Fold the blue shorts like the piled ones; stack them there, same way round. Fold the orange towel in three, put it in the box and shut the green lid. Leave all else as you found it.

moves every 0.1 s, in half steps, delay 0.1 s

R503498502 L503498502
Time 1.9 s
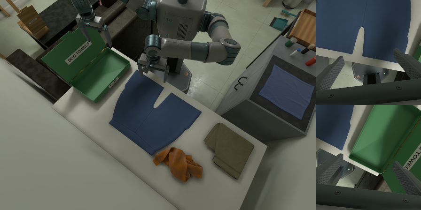C570 R416692419500600500403500526128e395630501 L498699362500600500403500526128e582643368

L515500494
L535502485500498500500
L562504470
L585506458500496500500
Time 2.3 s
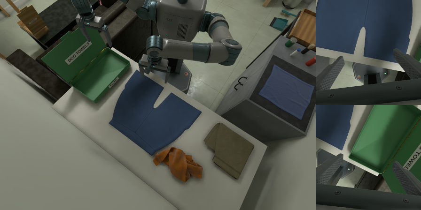C570 R416692419500600500403500526128e395630501 L501699361500600500403500525128e584643367

L600506449500496500500
L605506445500494500500e590516490
L608508445e592516494
L608508445500496500500e589516497
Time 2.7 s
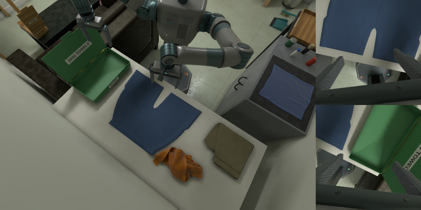C570 R416692419500600500403500526128e395630501 L516700352500600500403500523128e598646365

L608506445500496500500
L608506445500494500500
L608508445
L608508445498494499500
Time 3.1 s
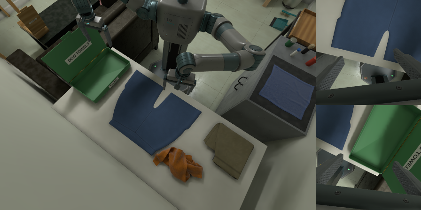C570 R416692419500600500403500526128e395630501 L534702343500600500402500520128e613649365

L608508445
L608508445500494500500e571518510
L606508444
L606508444500494500500
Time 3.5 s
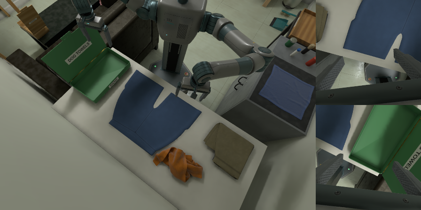C570 R416692419500600500403500526128e395630501 L551703333500600500402500517128e626653366

L608508445
L608508445498494499500
L608508445
L605508445498494499500e544516515
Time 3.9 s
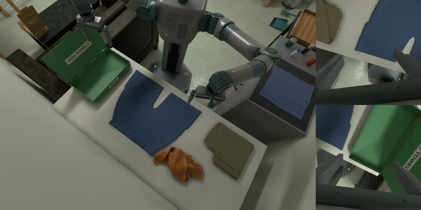C570 R416692419500600500403500526128e395630501 L568705324500600500401500515128e637656368

L605508445e540514514
L606508447500494500500e536512513
L608506445
L608508445498496499500
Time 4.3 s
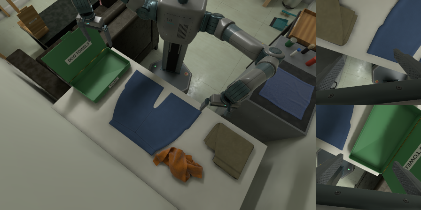C570 R416692419500600500403500526128e395630501 L586706314499600500401499512128e645659371

L606508444498496499500
L605508445498494499500
L605508445
L606508447498494499500
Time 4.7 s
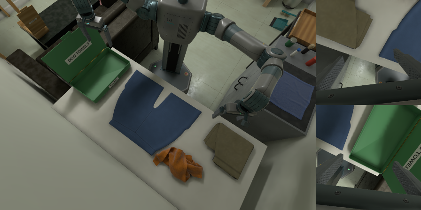C570 R416692419500600500403500526128e395630501 L603708305499600500400499509128e650661373

L602508449
L594506452498496499500
L579504458498496499500
L562504467
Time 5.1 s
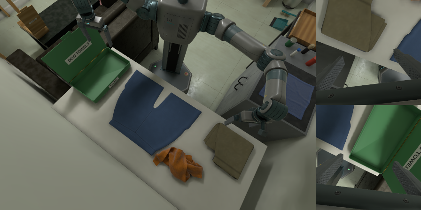C570 R416692419500600500403500526128e395630501 L620709296499600500400499507128e651663373

L542502480
L523500490
hold
hold
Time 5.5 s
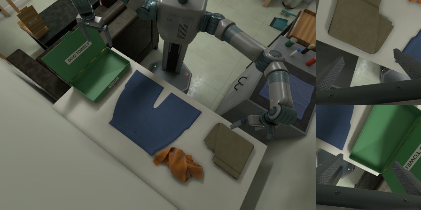C570 R416692419500600500403500526128e395630501 L626710292500600500400500506128e649664372

hold
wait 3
L501496506
hold
hold
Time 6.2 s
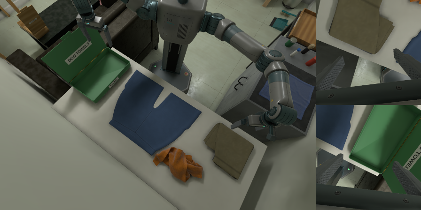C570 R416692419500600500403500526128e395630501 L626710292500600500400500506128e649664372

hold
L498500503500498500460
L484508513500498500460
L464520525500498500460e512506504
L443534539500498500479e519510508
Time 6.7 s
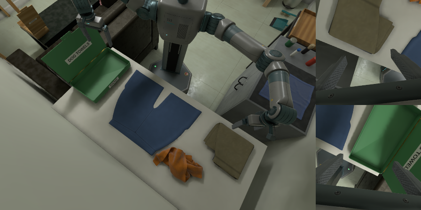C570 R416692419500600500403500526128e395630501 L626710293500600500400500505098e650664372

L425544550500496500500
L417550556
L413552558502496501500
L411552560500496503500
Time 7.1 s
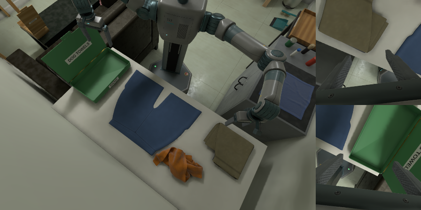C570 R416692419500600500403500526128e395630501 L615717299501600499400501503088e654666374

L411552560500496503500
L411554560502496501500
L411552560502496501500
L411552560502496501500e481514485
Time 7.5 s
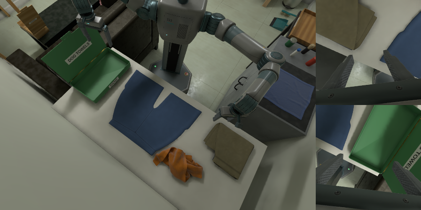C570 R416692419500600500403500526128e395630501 L600726309500600499400500501077e655670374

L411552560502494501500e478510485
L413552558
L413554558500496503500
L411554557500496503500
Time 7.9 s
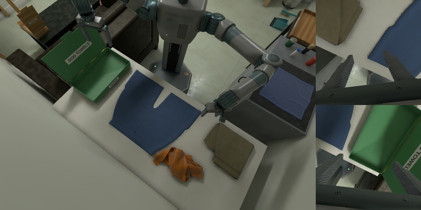C570 R416692419500600500403500526128e395630501 L586735318501600500400501498077e652672371

L413554558
L418548555500496500500
L426544551500496500500
L439536541
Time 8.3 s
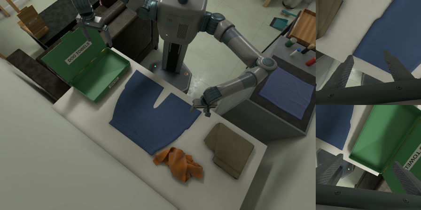C570 R416692419500600500403500526128e395630501 L571744327500600500400500496077e646675368

L454528532502498501500
L473516522
L488506511
hold
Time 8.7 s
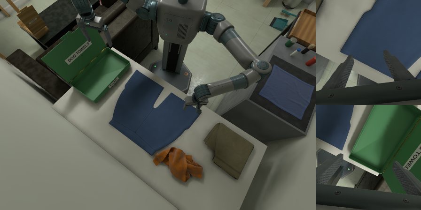C570 R416692419500600500403500526128e395630501 L562749333500600500400500494077e641677365

hold
hold
R502498501
hold
L503498500
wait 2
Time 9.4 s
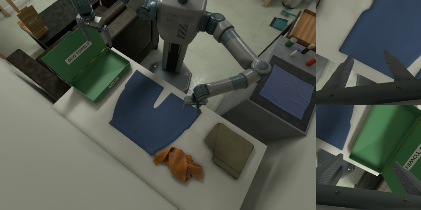C570 R416692419500600500403500526128e395630501 L562750333500600500400500494077e641677365

hold
Le496492499
R502490501e501490496 L502492501e497488500
R502478501e501478496 L502480501e498476499
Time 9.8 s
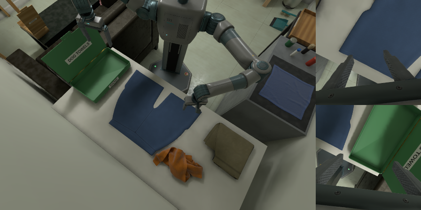C570 R416692419500600500403500526128e395630501 L562750333500600500400500494077e641677365

R503462502e501462496 L502462501e498464499
R503448502e501450496 L502446501e498452499
R502434504e504442495 L500434503e498444499
R500434503e504442495 L500436503e498444499
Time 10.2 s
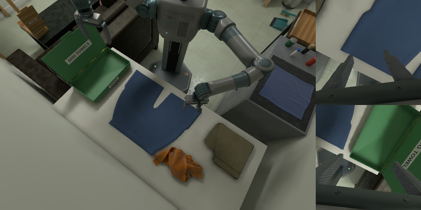C570 R416685419500600500403500526128e395625501 L562743333500600500400500494077e641671365

R502438501e502444494 L502440501e498446499
R502444501e502444494 L503446502e498450499
R503446502e502444494 L502446501e498450499
R503446502e501446496 L502446501e498450499
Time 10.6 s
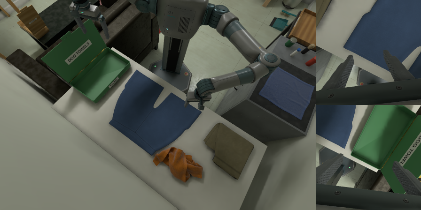C570 R416675419500600500403500526128e396616501 L562733333500600500400500494077e641662365

R503446502e499446494 L502446501e498450499
R503444502e499446494 L503444502e498448499
R500446503e499444494 L503446502e498448499
R500444503e499444494 L503444502e498446499
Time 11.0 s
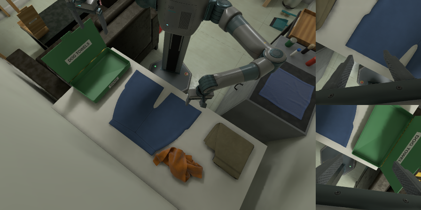C570 R416667419500600500403500526128e396607501 L562725333500600500400500494077e641653365

R502444501e499442494 L502446501e497446498
R503452502e498444493 L500452503e497448498
R503464502e498456493 L500466503e497460498
hold
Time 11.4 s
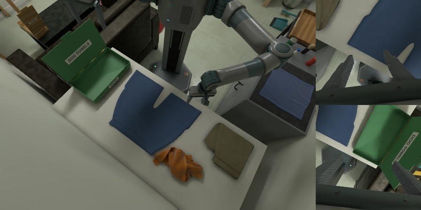C570 R416658419500600500403500526128e395598501 L562716333500600500400500494077e641644365

L502492501
hold
hold
hold
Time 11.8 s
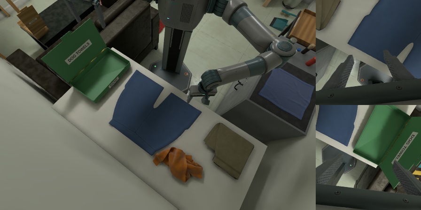C570 R416657419500600500403500526128e395595501 L562715333500600500400500494077e641641365

hold
B501503497
B504510490
B508519480
B513529470
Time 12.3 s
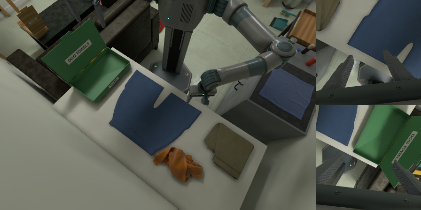C570 R416657420501600500404501527128e397595502 L561715332500600500400500496077e641641363

B517537462
B520544454
B523550448
B525555442
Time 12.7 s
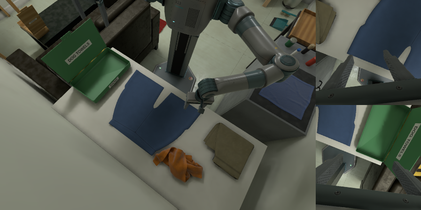C570 R422657423500600500407500537128e411594507 L556715320500600500400500507077e638641342

B527558438
B529560435
B530561434
B529561434
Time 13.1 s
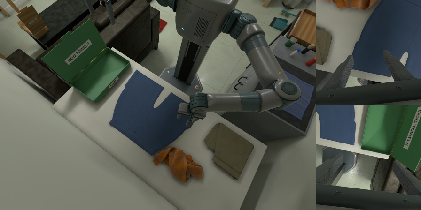C570 R431657429500600500416500554128e436595514 L544715303500600500403500525077e629641309

B528559436
B527556440
B525552445
B521547450
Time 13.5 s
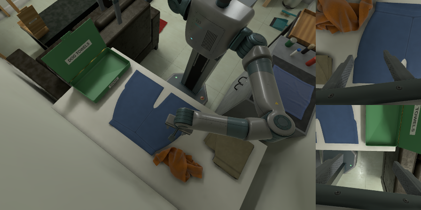C570 R442656433500600500428500569128e463595516 L528715287500600500410500543077e612641277

B518541457
B515533465
B511525474
B506516483
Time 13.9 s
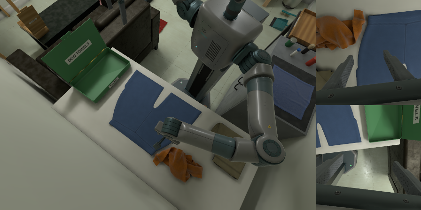C570 R450656434500600500438500578128e482595513 L516715278500600500416500555077e598641257

B503507492
hold
hold
hold
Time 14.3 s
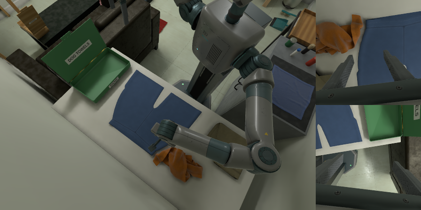C570 R451656434500600500440500580128e486595513 L513715277500600500418500558077e594641253

hold
hold
hold
hold
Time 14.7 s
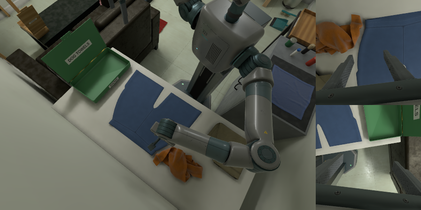C570 R451657435500600500440500580128e486595513 L512715277500600500418500558077e594641253

hold
hold
R503500502
R502502504500502500500
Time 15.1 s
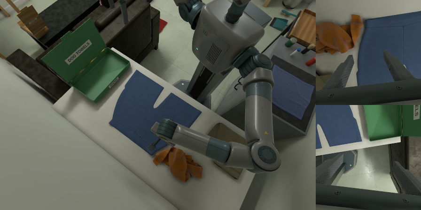C570 R451657435500600500440500580128e486595512 L512715277500600500418500558077e594641253

R500504510498504499500
R498508519498508499500
R497514526496510499500e503520522
R497522533496512499500e505526529
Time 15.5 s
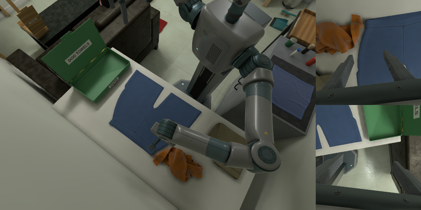C570 R451658436501600499442501581128e486596514 L512715277500600500418500558077e594641253

R497528539494514498500e505534535
R498534542494518495500e504544537
R496540543494520495500e503552541
R498550544493520492500e502560542
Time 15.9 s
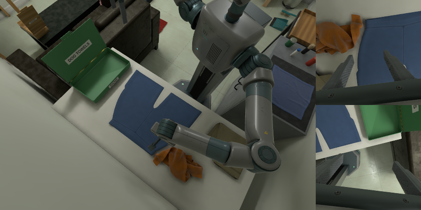C570 R450662442502600496448504586128e487602520 L512715277500600500418500558077e594641253

R502558542493520492500e501568544
R504566539492520491500e499576543
R508574532490520490500e496586540
R511580522492520488500
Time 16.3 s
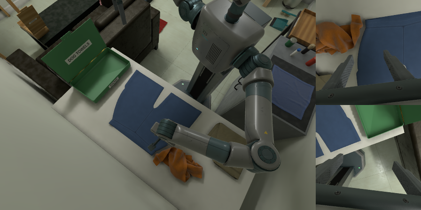C570 R449671449506599491459511591128e488614528 L512715277500600500418500558077e594641253

R515588510490518487500
R520592498491516485500
R525596484490512484500e479614514
R529598470491510485500e470616499
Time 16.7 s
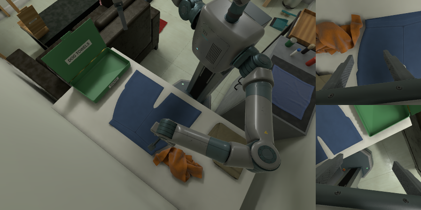C570 R451686451512598484470519594128e486631534 L512715277500600500418500558077e594641253

R536598452491506485500e460624489
R540594437492502484500e456628475
R545590424494498485500e446630459
R548584411493496487500e444624445
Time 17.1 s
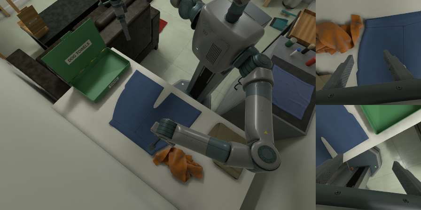C570 R455702445520596478477526594128e482649534 L512715277500600500418500558077e594641253

R553574399494492488500e438614430
R557564390495488491500e435602418
R563556386498484493500e432590405
R567546384500482497500e431572397
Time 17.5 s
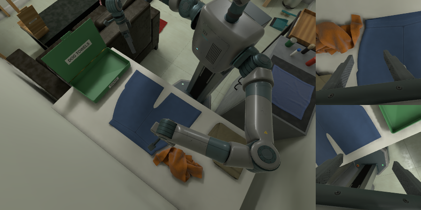C570 R463716429528593476476531592128e472668524 L512715277500600500418500558077e594641253

R568538386500480500500e433560388
R568530388500478503500e435548379
R569522394501478506500e438530376
R571516401504478508500e440516370
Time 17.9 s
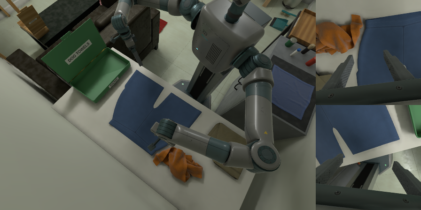C570 R474723410532593480466531589128e461679506 L512715277500600500418500558077e594641253

R569512410504476511500e444502371
R565510419504476514500e451492369
R560506428505478517500e457482374
R555504437506478518500e462474378
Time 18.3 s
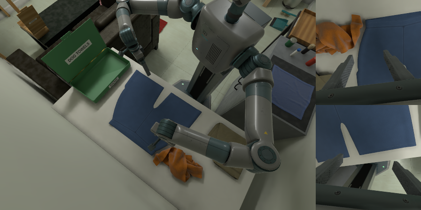C570 R485726394529595486452527584128e451681485 L512715277500600500418500558077e594641253

R550502447506480518500e470468384
R545502456505480519500e475460393
R539502464505482519500e482458401
R534502471505482519500e485456409
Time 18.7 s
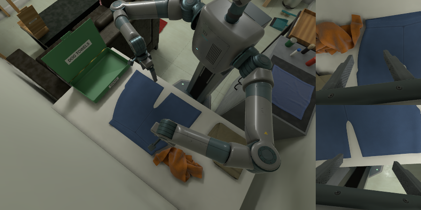C570 R493727384520598493440518578128e446676466 L512715277500600500418500558077e594641253

R527500476505484519500e489456417
R521500481505486517500e493458428
R517500485503488515500e497458436
R513500490503492515500e497466449
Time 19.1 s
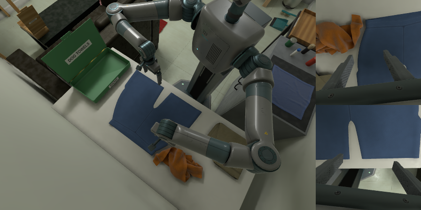C570 R498727380510599497432509573128e444668451 L512715277500600500418500558077e594641253

R511498493503492512500e499468456
R508498496503494510500e501476467
R505498497502496507500e501480473
hold
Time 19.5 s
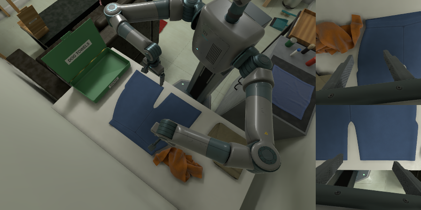C570 R500728378502600500428502569128e444662443 L512715277500600500418500558077e594641253

R503500500500498503500
R502498501
hold
hold
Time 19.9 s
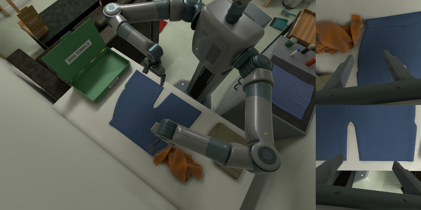C570 R500728377500600500427500568128e444661441 L512715277500600500418500558077e594641253

hold
hold
R503498502
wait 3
R522502492500500500460 L494508498500500500473
R543508481500498500460 L488518493
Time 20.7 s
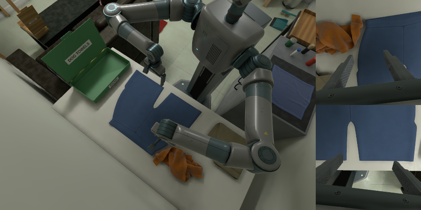C570 R500728378500600500427500568123e444661441 L512715277500600500418500558077e594641253

R570516466500496500460 L480532489
R588524457500494500462 L477542484
R599528453500494500500 L472548483
R600532452500494500500 L474552482
